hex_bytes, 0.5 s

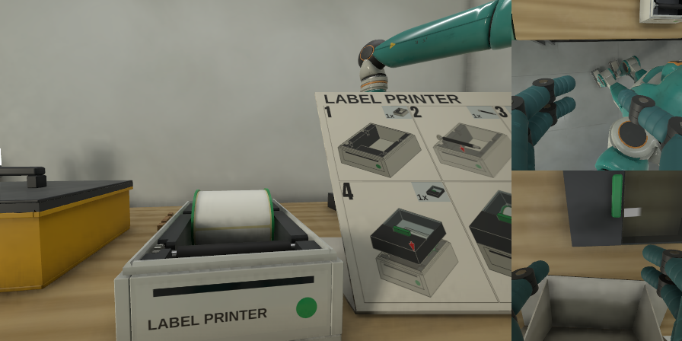R 297 -24 509, 1 100 -1, 99 0 13, 90, tips 0 -55 146, 12 51 147, -12 52 147. L -333 -253 -62, 18 96 23, 98 -19 5, 41, tips 0 29 146, 12 -28 147, -12 -28 147. Base. Head -32 3. Camera 152, 0 5 100, 100 0 0

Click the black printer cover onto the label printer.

A7F979B7E80B7F481C8C180089A802800727801800725800800800800800800800AD7800800800800800800800800800800800800800800
